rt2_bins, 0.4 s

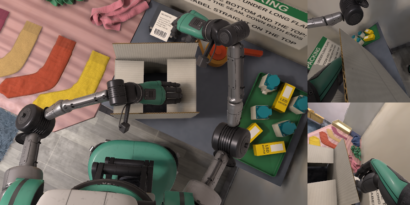R 588 -187 325, 1 14 -99, 54 83 12, 8, tips 12 37 123, 21 60 126, 4 60 125, -12 61 122, -27 64 109. L 400 -117 219, 14 0 -99, -6 100 -1, 96, tips 16 36 106, 21 -130 107, 5 -131 108, -13 -131 105, -31 -125 83. Base. Camera 269 -131 1199, 12 2 -99, 8 -100 -1

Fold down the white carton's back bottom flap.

0 88 125 123 119 128 127 210 130 125 128 128 128 128 128 128 128 128 128 128 128 128 128 128 128 128 128 128 128 0 128 128 128 128 128 128 127 128 127 128 128 128 128 128 128 128 128 128
